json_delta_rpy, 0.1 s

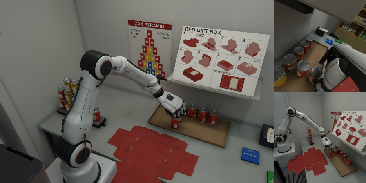R 644 -260 126, 24 -3 -97, -6 -100 1, 41, tips 21 23 177, 21 110 178, 9 62 105, -14 57 93, -31 55 84. Base. Camera -332 -517 1011, 72 38 -58, 42 -90 -6

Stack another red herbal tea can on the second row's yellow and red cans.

{"arm": {"position": {"x": -0.6, "y": 0.0, "z": -6.3}}}
